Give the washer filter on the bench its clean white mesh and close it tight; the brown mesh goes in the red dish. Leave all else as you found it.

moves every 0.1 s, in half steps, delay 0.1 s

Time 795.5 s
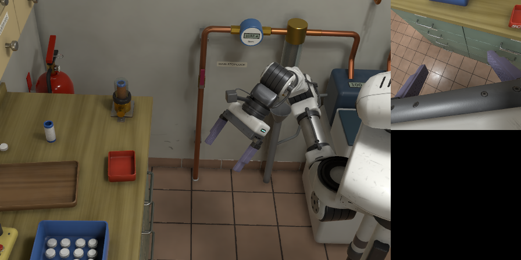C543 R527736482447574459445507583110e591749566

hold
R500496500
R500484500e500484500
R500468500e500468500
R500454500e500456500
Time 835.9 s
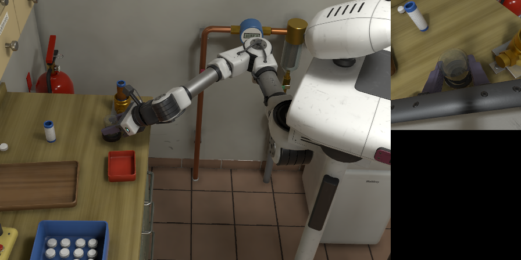C543 R446777550423558526531499595045e559736593

R500500500
hold
R505492497
R517476494
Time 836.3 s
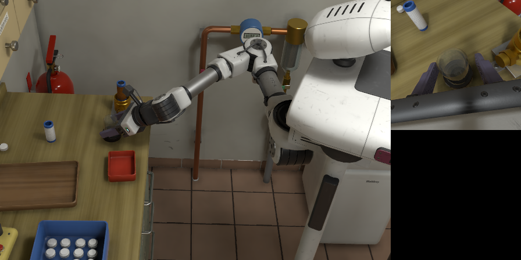C543 R446777550423558526532499595068e559736593

R532454493
R546434497500502500500
R544432520499508498500e548454498
R532444558498514496500e553462498
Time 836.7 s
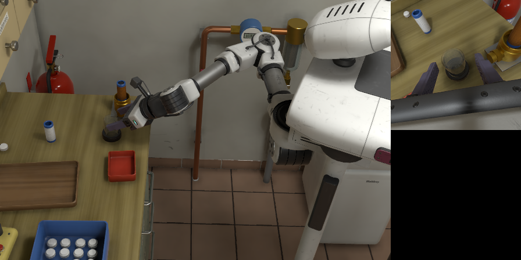C543 R453767549423558527533500595068e564731594

R519456589498520496500e551476499
R512462602498522496500e546482499
R508472599497520495500e535488498
R500484592498518496500e521492498
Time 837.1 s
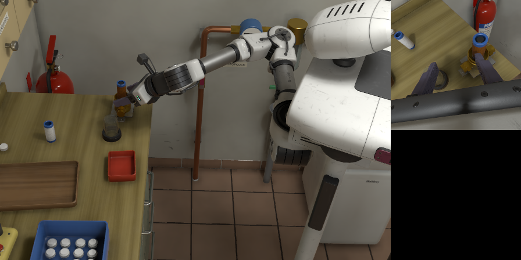C543 R457758567429561536545500589068e574725593

R488506573499514498500
R475530549
R470540529
R473540518
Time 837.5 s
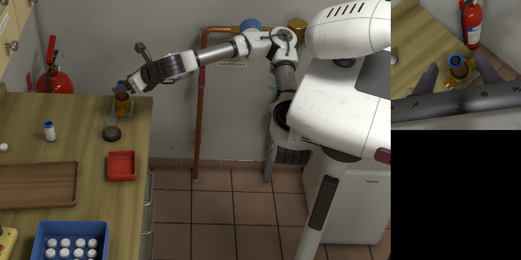C543 R454761580433563540552500586068e576726593

R480528510
R491514505500500500500
hold
hold
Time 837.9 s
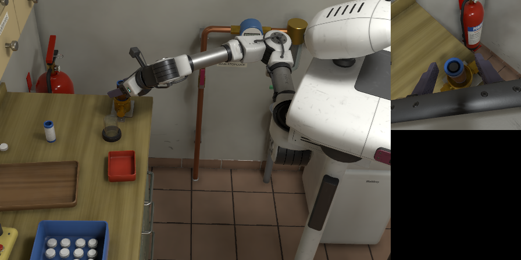C543 R451765583433562541552500586068e573729594

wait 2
R500500500500500500460
R500500500500500500460
R500500500500500500460
R500500500500500500460
R500500500500500500471
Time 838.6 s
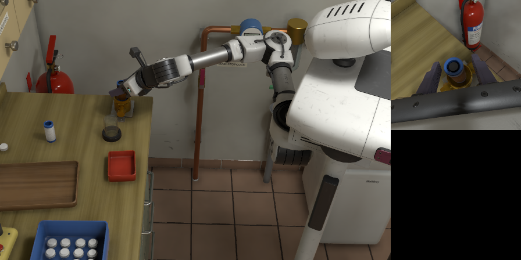C543 R451765583433563540552500586057e573729594

hold
R500500500
hold
R500496500
R500482500500500500490
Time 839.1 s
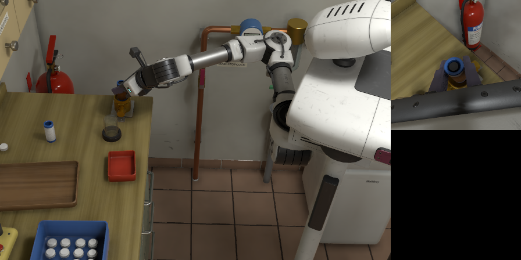C543 R451765582433563540552500586027e573729594

R500462500
R500450500
R501444497
R502446499
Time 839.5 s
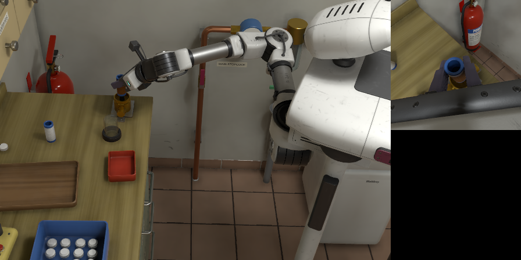C543 R451759583433563540552500586027e573727593

R502446499
R502446499
R502442495
R503440476
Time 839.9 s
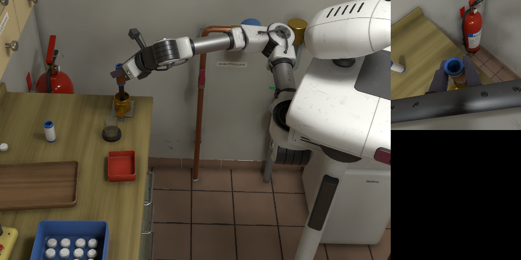C543 R451749583433563540552500586027e573722592

R502450452
R505480421e466494495
R509512399500498500500e456508498
R510532389e453502495
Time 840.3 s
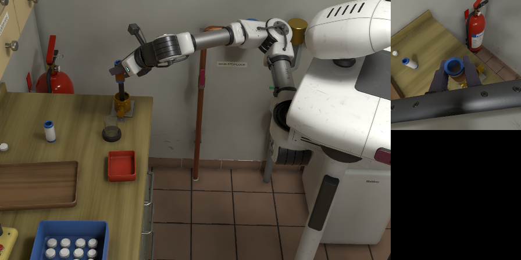C543 R452740571433562540552500586027e569717590

R512538388500498500500
R510542389
R509546390499498498500
R510550392e413522484
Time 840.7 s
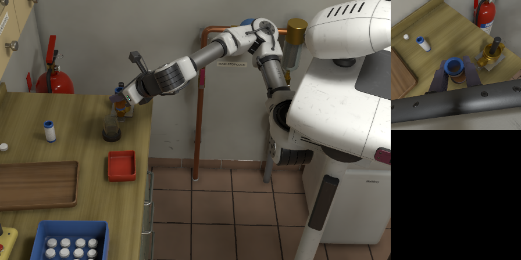C543 R454748547432562540551500586027e559716588

R511552393500498500500e407532480
R509556399500498500500e408520471
R509552408
R508542424500498500500
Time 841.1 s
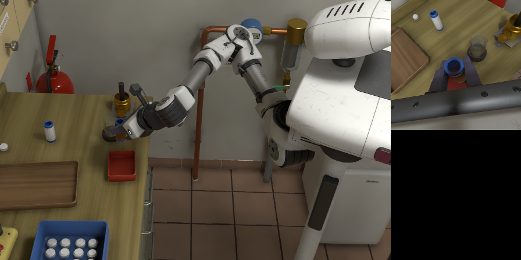C543 R455757528432562539549500587027e540719583

R506532445
R502518472
hold
R500500500
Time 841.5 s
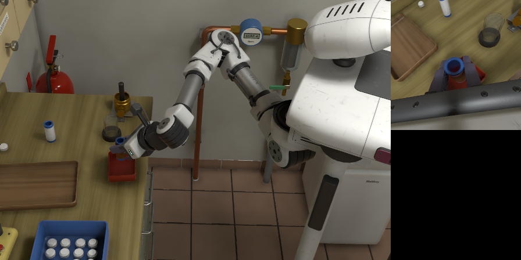C543 R457764516432562538549500587027e529720577

hold
R500502500
R500518500
R500536500
R500542500
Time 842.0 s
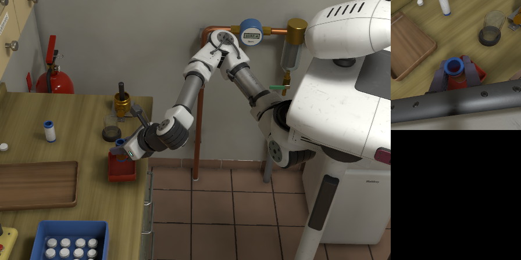C543 R457767516432562538549500587027e529720577

R500538500
R500530500
R500522500
R500512500
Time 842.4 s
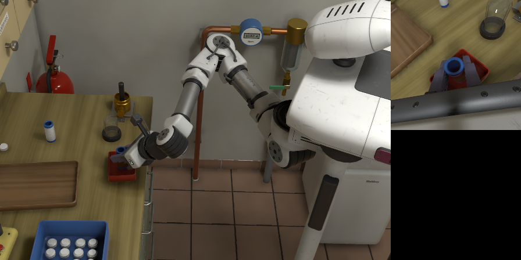C543 R457773516432562538549500587027e527724577

hold
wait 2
R501500502500500500531
hold
R500500500
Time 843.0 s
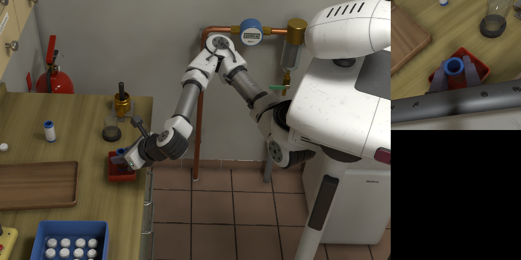C543 R457775516432562538549500587027e527725578

hold
hold
hold
R507492496
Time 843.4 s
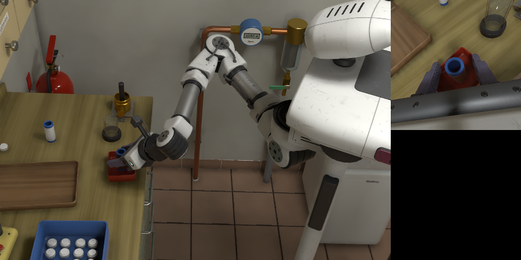C543 R457775516432562538549500587058e527725578

R518476491
R522454486
R520436487500502500500
R493444499501506502500
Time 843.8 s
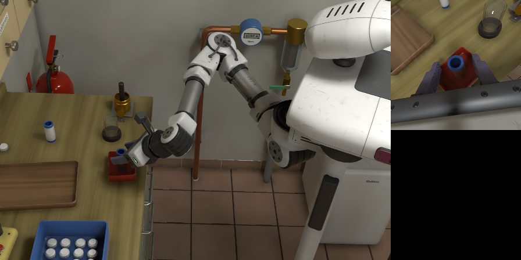C543 R460768514432562538549500587058e528722577

R447470523502508504500
R413494540502510504500
R403502548505512504500
R402502546505512504500
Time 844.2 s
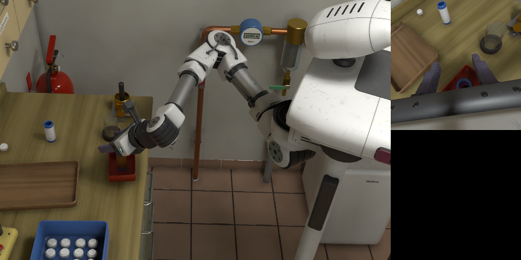C543 R451763518433561542553500585058e527720576

R400502547503510505500
R400502547503510505500
R402502546503510505500
R404502545503510505500
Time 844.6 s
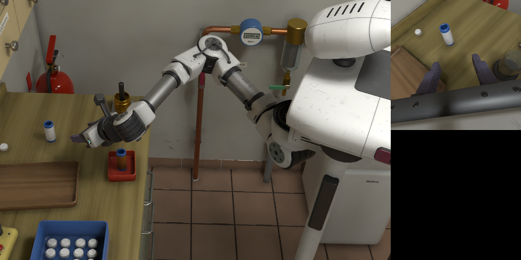C543 R431764528435558549560499580058e521722572

R407504543503508505500e468508473
R420502537503508505500e471508474
R440500528502506504500
R463500516501504502500
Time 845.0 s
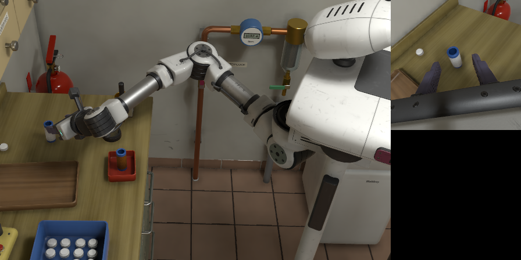C543 R413764537437556555565499576058e514724567

R483500506
hold
R500502500
hold
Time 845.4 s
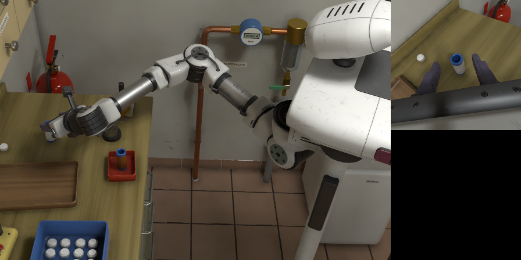C543 R408764539438555556567500574058e512725565

hold
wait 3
R492514506
R483530515
R477542521
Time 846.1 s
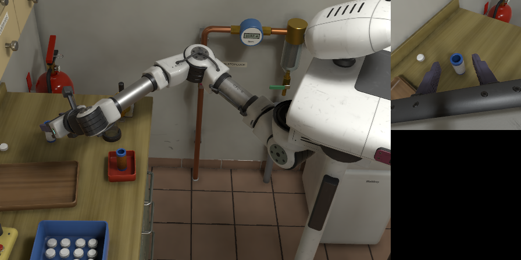C543 R408765539438555556567500574058e512726565

R476540524
R479536520
R482532518
R489518510
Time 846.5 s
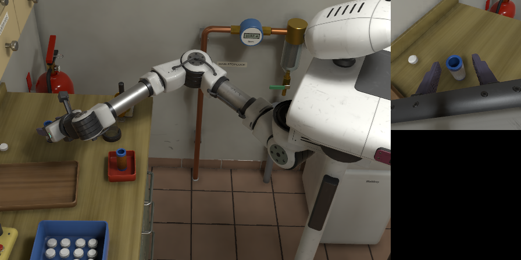C543 R403774544438555556567499574058e511731565

hold
R500500500
hold
R500500500500500500462
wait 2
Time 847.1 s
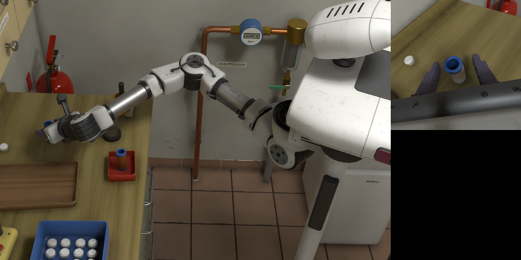C543 R401776545438555556567500574058e510732565

hold
hold
hold
hold
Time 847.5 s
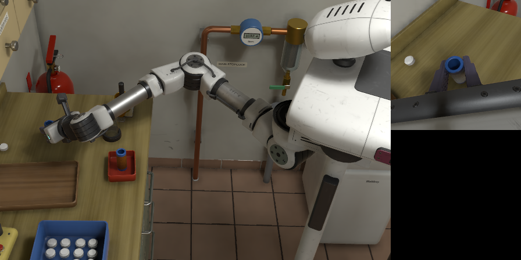C543 R401776545438555556567500574027e510732565

hold
R500496500
R500476500500500500490
R504450503
R518424513500498500500
R535410525500496500500
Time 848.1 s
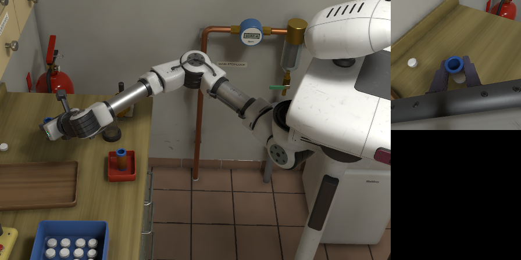C543 R401773545438555556567500574027e511730565

R556420543500492500500
R573438555500490500500
R582450564500490500500e602464562
R585454564499490498500
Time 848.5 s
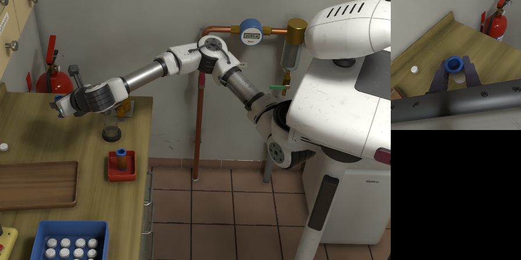C543 R410756552435555553564500577026e524722574

R584456563499490498500
R582460564499490498500
R579470563502490499500
R578482561502492499500
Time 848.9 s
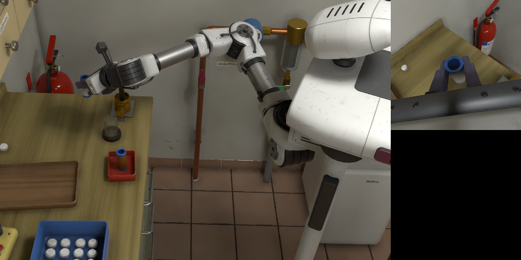C543 R429746566431555548557500582026e547717585

R574496556500494500500
R568506553
R556514543499496498500
R541514533e558512508
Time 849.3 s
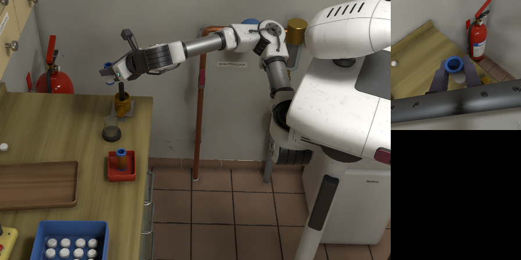C543 R443743577429555545553500585026e567719591

R523510519e533504503
hold
hold
R499500498
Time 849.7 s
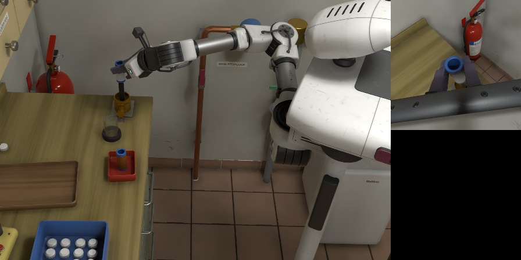C543 R451745583429555544552500585026e575721592

R500500500
R499508498
R499520498
R497524499
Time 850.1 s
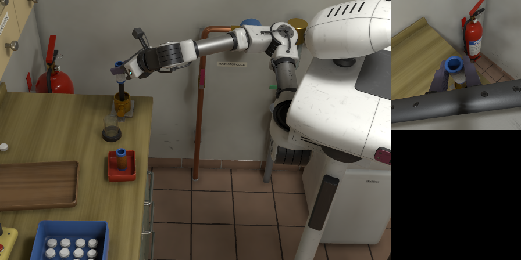C543 R451746583429555544552499585026e575721592

R500524500
R500530500
R498542501
R498544501
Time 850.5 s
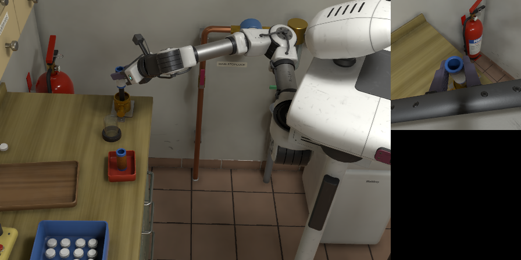C543 R451752582429555544552499585026e575724593

R498546501
R498546501
R498546501
R498544501e500520504
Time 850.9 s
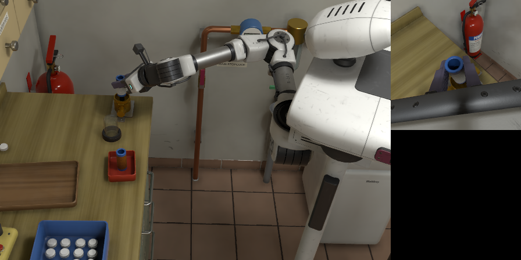C543 R451760582429555544552499585026e574728594

R498542501e499514503
R498528501e499512503
Re499510503
hold
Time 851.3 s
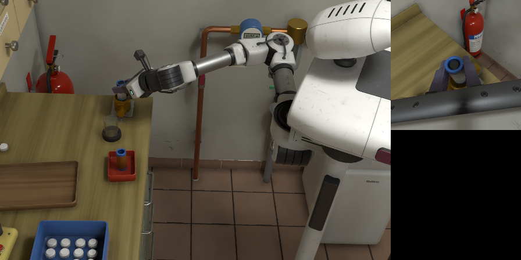C543 R451764582428554544552500585026e574731595

hold
R498528501
R498532501
R498534501
hold
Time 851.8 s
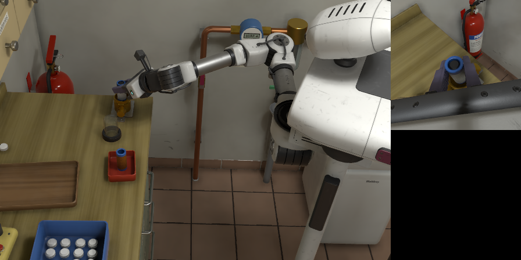C543 R451764582428553544552500585026e574732595

hold
R500518500497500495540
R503504501497500495540
R503500501498500496540
R501494502502500499540
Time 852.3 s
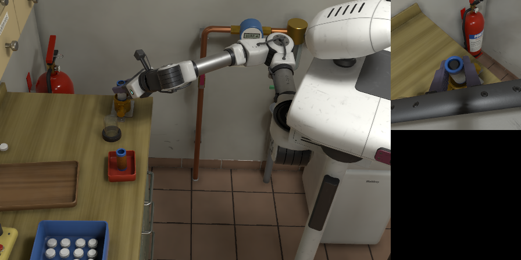C543 R451765582428555543552500586032e575732595

hold
R502496499
R512484492
R525464483e520470494
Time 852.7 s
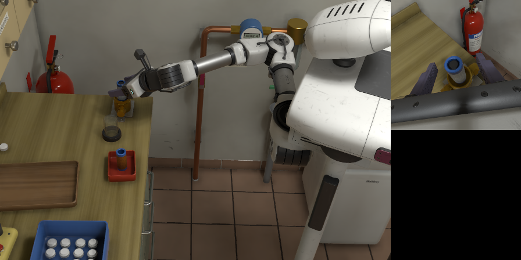C543 R451764582429555544552500586072e575731595

R534450462499498498500
R535452441499492498500
R514486418499486498500
R493524403498480496500
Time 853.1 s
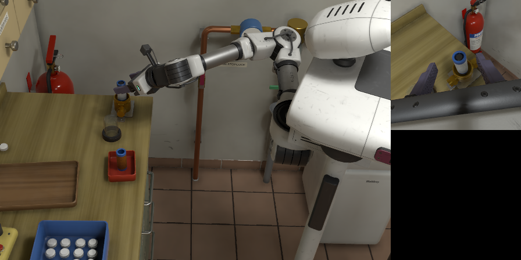C543 R457756577428555543551499586072e579725593

R480544396497478495500e446508501
R481544402498480496500e445506499
R485534422499484498500e452508498
R490526445499488498500e466508499
